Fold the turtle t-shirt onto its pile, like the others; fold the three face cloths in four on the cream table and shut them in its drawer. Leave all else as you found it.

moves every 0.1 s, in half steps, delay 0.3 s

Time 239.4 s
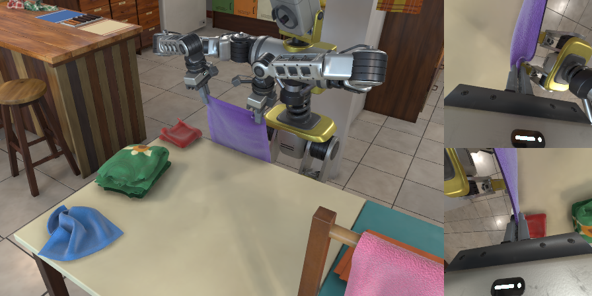C534 R487656550521597508447518417003e446624608 L531659522499597523553481583004e590591470

R478516464494500506500 L478518466494500506500
R482526471 L482526471
R484530475496500502500 L484528475496500502500
R484530475 L484530475
R484528477 L486530475498500502500
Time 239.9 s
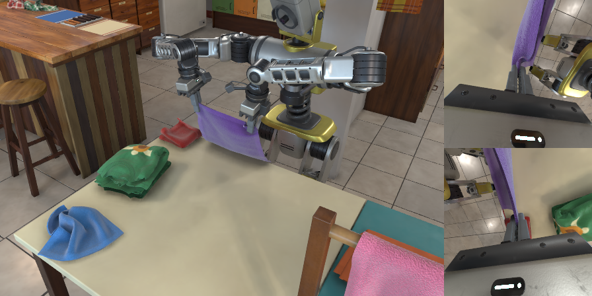C534 R480660539516599501446510416003e445626603 L524663511494599516553489584004e589592469

R484528475498500502500 L484530473498500502500
R484530475496500502500 L484528475496500502500
R484530475 L484530475
R484528475496500502500 L484530475498500502500
R484528475 L486530475498500502500
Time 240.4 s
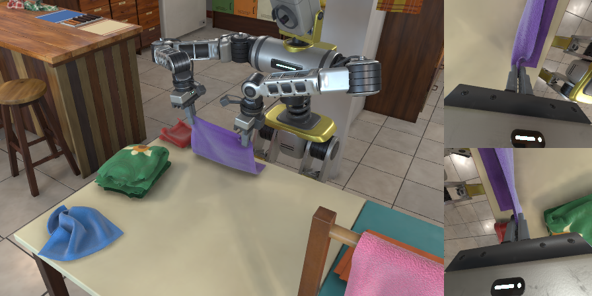C534 R476668532516599499446508416003e446629600 L519671504493599514553492584004e586597468

R484530475498500502500 L486528475498500502500
R486528477498500502500 L486526475498500502500
R491516485 L491516485498500502500
L496506496
hold
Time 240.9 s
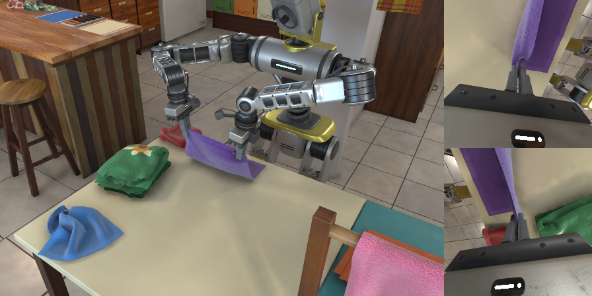C534 R471677526515599497446506416003e446633596 L515679497492599513554493584004e584603467

L500500500498500500500
hold
R502500502 L502500502498500502500
R507506511498500502500 L509504511494500504500
R515512519496500504500 L517510517489500507500
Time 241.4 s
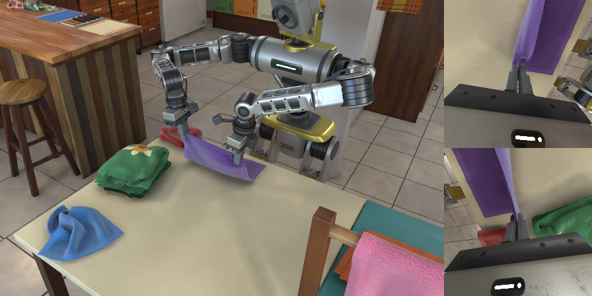C534 R471678524515599497446505416003e446633596 L514681496492599512554495584004e583603467

R518512523496500504500 L518512523489500507500e502478506
R518514523496500502500 L516510523489500507500
R518514523496500502500 L517510521487500507500
R518514523496498502500 L519512521487500507500
R516518523 L517514521489500507500
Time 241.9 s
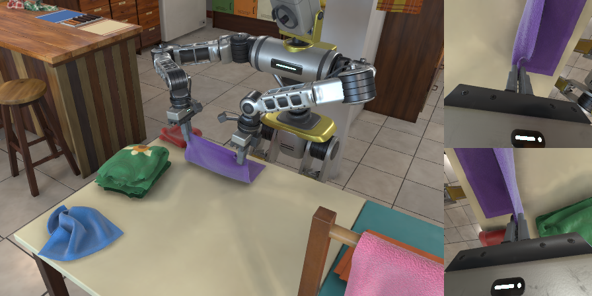C534 R474680528512599494446502416003e446633601 L518683500487599505554503584004e584599468

R513522521498500502500 L513518519490500505500
R511522521 L513520517490500505500
R513522521496500502500 L511518519492500505500
R513522521 L513518519492500505500
R513522521 L513520519492500505500
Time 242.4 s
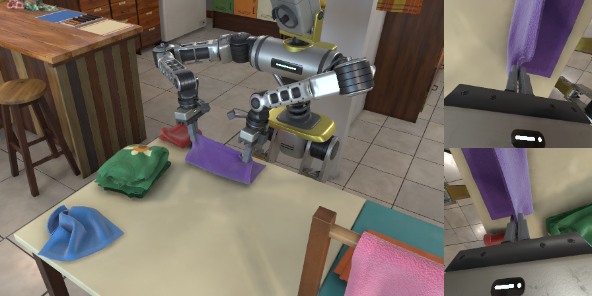C534 R478685535511599492447499415003e447635607 L522687506481598494553515583004e581596470

R513522521498500500500 L511520519492500505500
R513522519498500502500 L511518517490498505500
R513522519498500502500 L513518517490500505500e471506516
R511524519 L511520517490500505500
R511524519 L511522517490500505500
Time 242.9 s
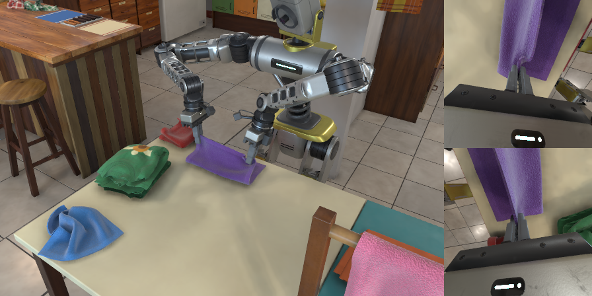C534 R482692540510599490447497416003e448636613 L525692511475596487552525582004e575598473

R511524519498500502500 L511522517492500505500
R511524519 L511520517492500505500
R511524517 L509518515492500505500
R505514510498500500500 L507512509494500504500
hold
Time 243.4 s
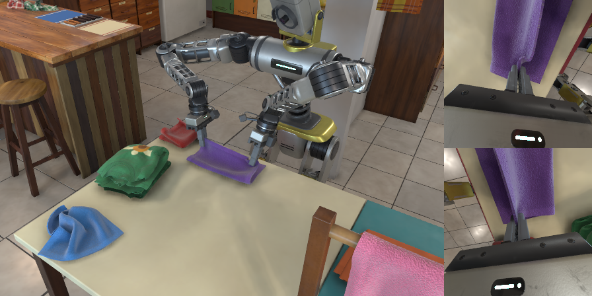C534 R485698546509599488447495416003e449637617 L528698515471593478550534579004e567603476

L500500500
hold
R500500500500500500510 L500500500500500500510
R504500504500500500509 L498498496500500500509
R506500506500500500508 L497498492500500500508
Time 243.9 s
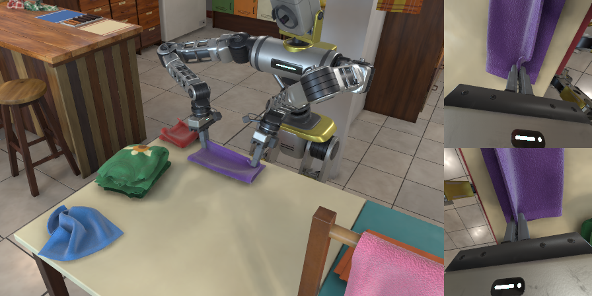C534 R486701547509599488447494416003e449638618 L529700517469592475549538578004e564605477

R505500508 L495496492
R505502510500500500517 L495496492500500498509
R505502510 L494496494
R505500508500500500509 L494496494500500500509
R505500508 L495496492
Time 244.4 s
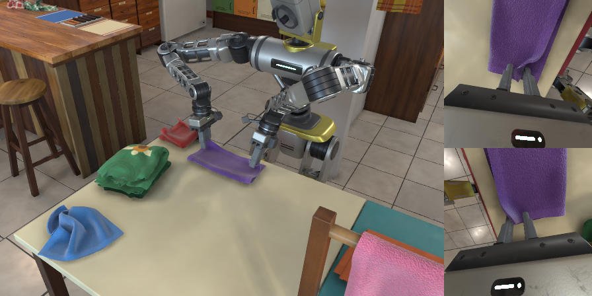C534 R487701549509599488447494416030e450637620 L529699516469592475550538578031e566604476

R505502508 L497496492
L498498496
R502500502 L498500498
hold
hold
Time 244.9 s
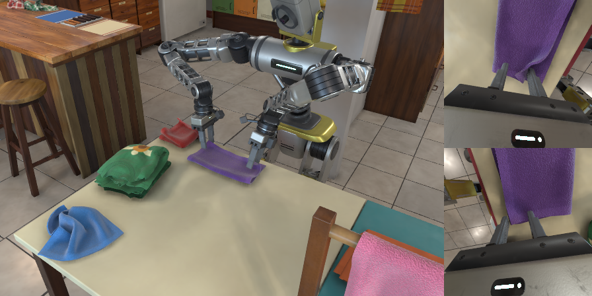C534 R489701551509599488447494416040e450637621 L527698514469592475550538578040e567602476

hold
hold
R498492498 L510500507504500496500
R498484498 L517500513510500495500
R500480500 L519500513513500493500e515492491
R500480500 L521500514515500493500e517492493
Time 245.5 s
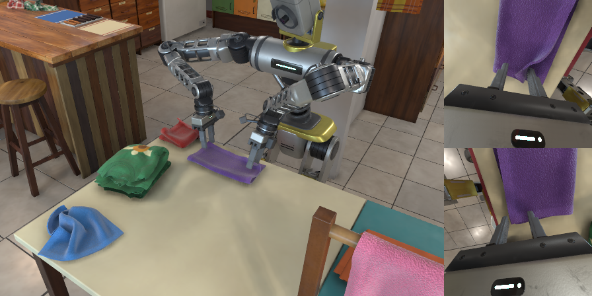C534 R489700551509599488447494416040e450637621 L528698514470593477550536579040e567602476

R500482498 L521500516515502493500
R498482498 L519500515513502493500
R498480496504506502500 L517500513513500493500
R496480496508510505500 L515500511510500495500
R496482494510512507500 L515502511510500497500
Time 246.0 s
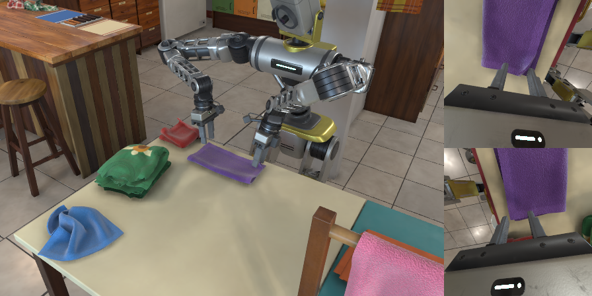C534 R489695551509599488447494416039e450635621 L534698518476597489553522582040e572601473

R494482494510512507500 L517502513510500497500
R496480494508512505500 L517502511512500497500
R496480494508512505500 L515500511512500495500
R496480494508512505500 L515502511510500495500
R499482492508512505500e494492468 L516500507510500497500
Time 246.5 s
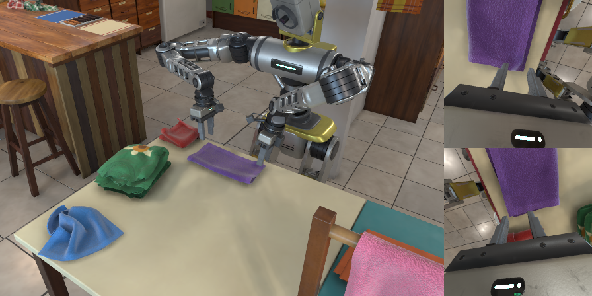C534 R487690549503600495438498422039e448636614 L538699521480598499553511584040e576603470

R509486485506520502500 L519486491508502499500
R520492475502528500500 L522472471504500502500
R526494472500530500500 L523468463504500502500
R526492472500532500500 L521468463504500502500
R526492472500532500500 L521468461504500502500
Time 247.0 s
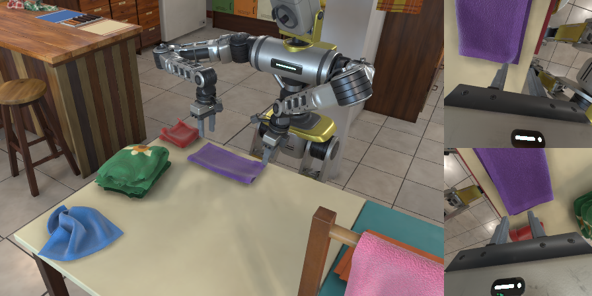C534 R489685546500600500425500434039e447636604 L543696520482598507554504584040e585600467

R526492474500532500500 L523466463504500502500e589498488
R526492474500530500500 L521466463504500502500e593516488
R526492472500530500500 L521468463504500502500e589518494
R526492472500532500500 L521468463504500502500e584512502
R528494472500532500514 L523468463504500502500e578506509
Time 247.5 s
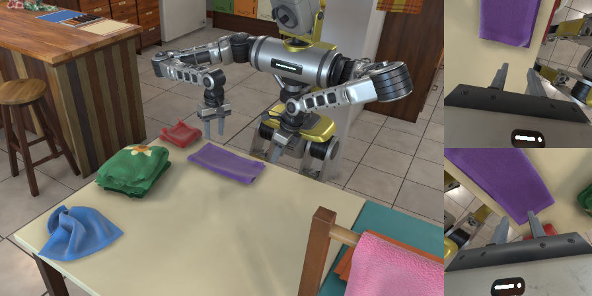C534 R496683538500600500409500459039e447638590 L549686509480597511554502584040e609598464

R532498470500532500500 L523474459500500498500
R538502469502532500500 L525480458496500494500e552510508
R540504469502534500500e520494443 L525482458496500494500e548520507
R540504467502534500500e518482445 L527482458496500494500
R540504469502534500500e522490447 L527482458496500494500
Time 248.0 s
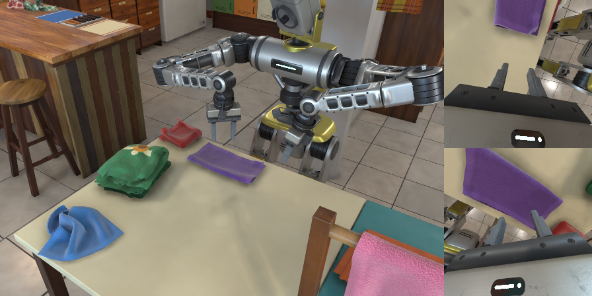C534 R505682530500600501401500489054e451640575 L555678499480597512554500584040e629600465

R542504469502534498500e525502452 L525482458494500494500
R542502467500534498500 L525482458495500492500
R540504467502534500500 L527482458497500492500
R540504469502532500500 L527482456496500494500
R542504469502532498500 L525482456494500494500
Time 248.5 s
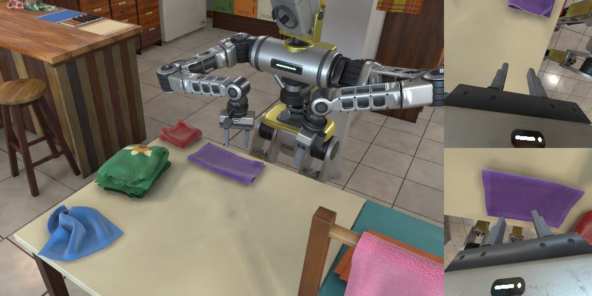C534 R516683520501600503403500523054e458638561 L563673487486599509554500584040e639603468

R540504467502534498500 L525480458494500494500
R538504469500532500500 L523482461496500494500
R525502482500518500500 L516490475
hold
hold
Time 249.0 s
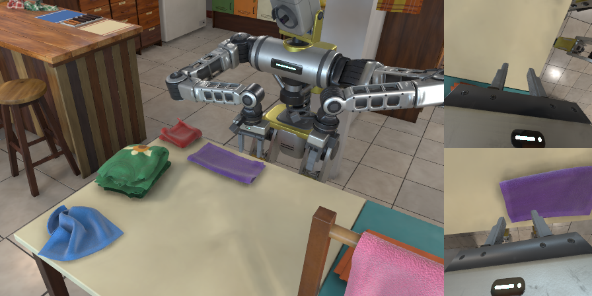C534 R528684511502600505415500552054e467640549 L570668475492600505554500584040e646605471

hold
hold
hold
R498526500500500506497
R498552502501500514497
R500560502501500516500
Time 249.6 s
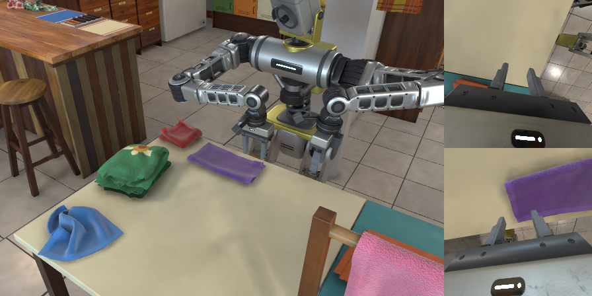C534 R529684511503600505416500554054e468640549 L570668474492600505554500584040e646605471

R500556500501500514500
R500544500
R500532502500500502500
R500528500
R500526500
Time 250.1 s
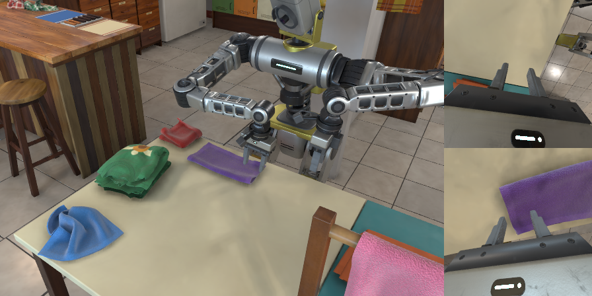C534 R528699511491599506416490554051e472645546 L570668474492600505554500584040e646605471

R500516500
hold
hold
hold
R500502500
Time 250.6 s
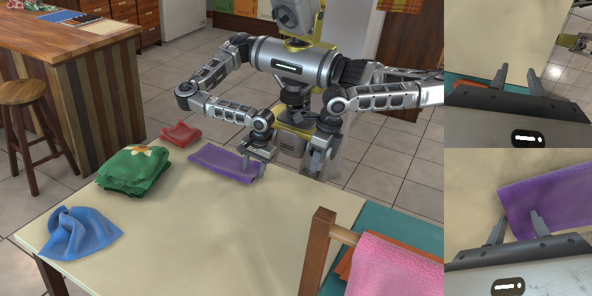C534 R528704511491599506416490554050e473647547 L570668474492600505554500584040e646605471

R500504500
hold
R500504500
R498506500
R498504502500500500497
R498506502
R496506502500500500495
R496506504
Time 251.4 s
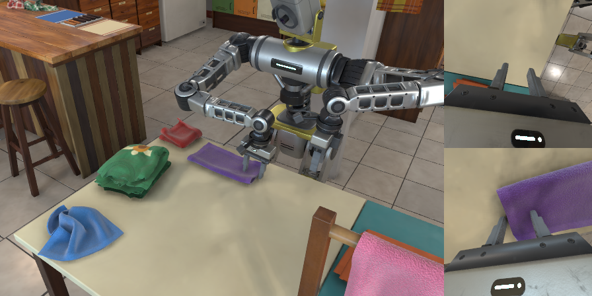C534 R528704511491599505416490554048e472648547 L570668474492600505554500584040e646605471

R494506504500500500496
R494504504
R494506504500500500496
R494506504
R496504504500500500497
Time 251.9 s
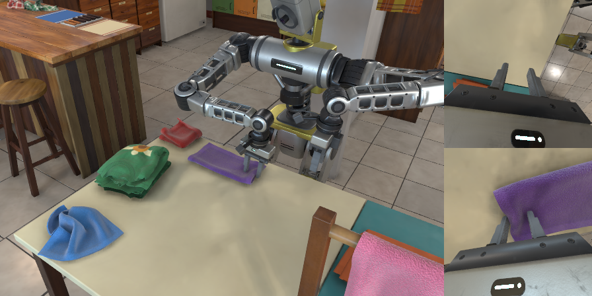C534 R527704511491599505416490554038e472647548 L570668474492600505554500584040e646605471

R494504504
R494506504500500498495
R494504504
R496504504500502500497
R496506504
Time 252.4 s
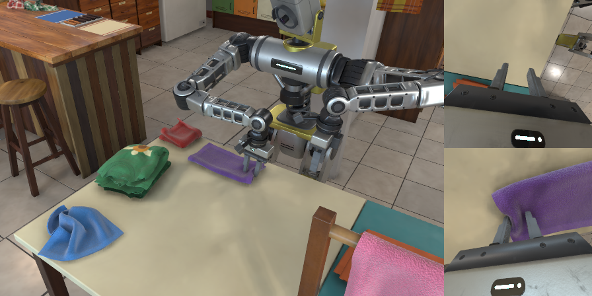C534 R526704512491599505416490554026e471647549 L570668474492600505554500584040e646605471

R496506504502500500495
R494504506
R494504506500500498496
hold
R496506504500500500494
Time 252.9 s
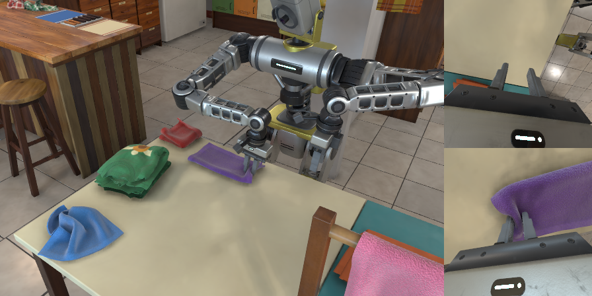C534 R525704513491599506417489554019e470647549 L570668474492600505554500584040e646605471

R494506504
R492506505502500500494
R492504505502500500494
R492506505500500502495
hold
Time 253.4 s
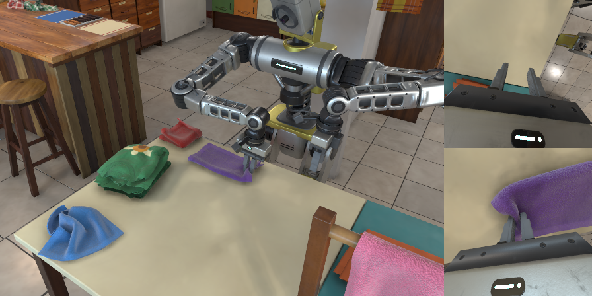C534 R525703514492600505416490554009e469647550 L571668474492600505554500584040e646605471

R496506502500502500500
hold
hold
hold
hold
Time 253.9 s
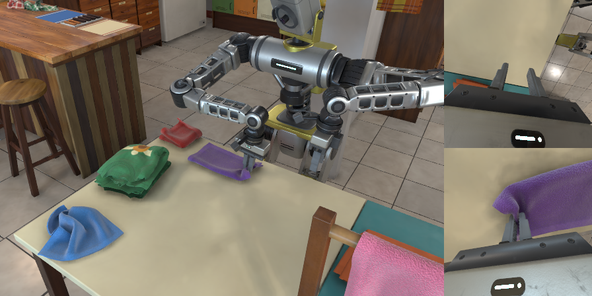C534 R524703514491599505416490554007e468647551 L570668474492600505554500584040e646605471

hold
R494486502500500498500
R486470505498500496500
R485464507496500494500
R485462509496500494500
R483466509494500494500
R481472511495500492500
R479476513495500490500
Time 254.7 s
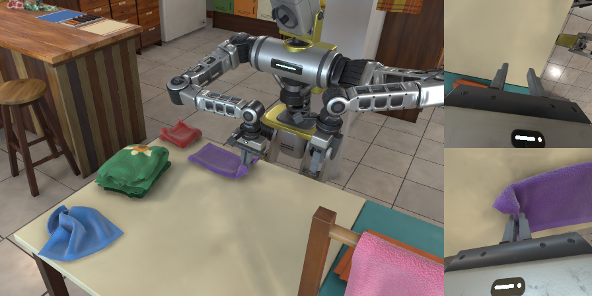C534 R521697516495600503416494554007e464643555 L570668474492600505554500584040e646605471

R479476515495500490500
R479476515493500489500
R479478515493500487500
R475484514493500487500
R473490516493502487500
